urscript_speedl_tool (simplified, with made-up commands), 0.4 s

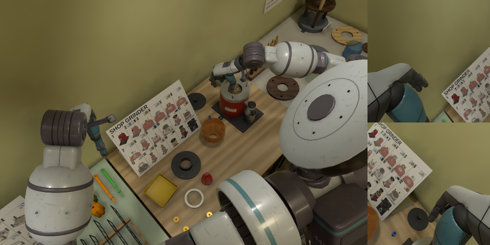R 99 979 810, -1 100 1, -90 -1 44, 38, tips 22 15 153, 22 93 155, 8 55 93. L -342 699 411, 0 100 0, 45 0 -89, 119, tips 21 14 152, 30 -130 154, 6 -130 154. Base. Camera 1208, -7 85 53, 100 9 0

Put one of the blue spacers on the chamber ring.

right: speedl(in_tool([0.061, 0.039, 0.078, 0.01, -0.01, 0.36]), a=5)
right: rq_move(214)
right: set_thumb([0.000, 0.030, 0.000])
right: set_index([0.001, -0.015, 0.000])
right: set_middle([0.000, 0.000, 0.000])
left: speedl(in_tool([0.000, 0.000, 0.000, 0.00, 0.00, 0.00]), a=5)
left: rq_move(0)
left: set_thumb([0.000, 0.000, 0.000])
left: set_index([0.000, 0.000, 0.000])
left: set_middle([0.000, 0.000, 0.000])
set_base([0.000, 0.000, 0.000])
